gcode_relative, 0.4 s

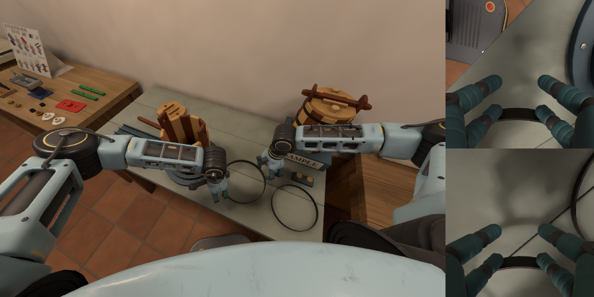R 379 -240 61, 1 0 -100, -97 -23 -1, 36, tips 18 -26 131, 19 26 131, -19 26 132, -19 -27 131. L 327 -18 61, 0 1 -100, 97 24 0, 36, tips 19 26 131, 19 -26 131, -19 -27 132, -19 26 131. Base. Head -9 55. Camera 125 -12 633, 56 -8 -82, -15 -99 0

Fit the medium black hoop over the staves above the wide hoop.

T1 G91 G1 X9.3 Y5.7 Z84.7 A1.9 B0.4 C0.2 S36.7
T1 M100 (ring) 0.0 1.4 0.4
T2 G91 G1 X8.7 Y5.6 Z84.0 A-2.4 B-0.6 C-0.1 S35.4
T2 M100 (middle) 0.0 0.9 -0.9
